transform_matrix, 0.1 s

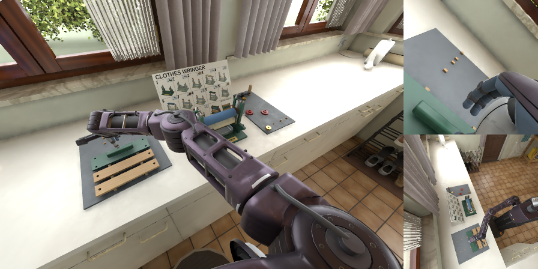R 649 93 90, 0 0 -100, 100 8 0, 30, tips 12 18 104, 20 61 105, 5 60 105, -8 34 56, -18 33 50. Base. Head -28 46. Camera 123 -39 558, 61 -32 -72, -47 -88 0
matrix: -0.079 0.997 0.001 0.649 0.997 0.079 -0.001 0.093 -0.001 0.001 -1.000 0.090; gripper: 0.030; thumb: 0.012 0.018 0.104; index: 0.020 0.061 0.105; middle: 0.005 0.060 0.105; ring: -0.008 0.034 0.056; little: -0.018 0.033 0.050
base: 0.000 0.000 0.000
head: -0.487 0.803

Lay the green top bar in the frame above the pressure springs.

matrix: -0.079 0.997 0.001 0.650 0.997 0.079 0.000 0.094 0.000 0.001 -1.000 0.083; thumb: 0.013 0.018 0.104; index: 0.020 0.060 0.105; middle: 0.005 0.061 0.105; ring: -0.008 0.033 0.056; little: -0.018 0.033 0.049
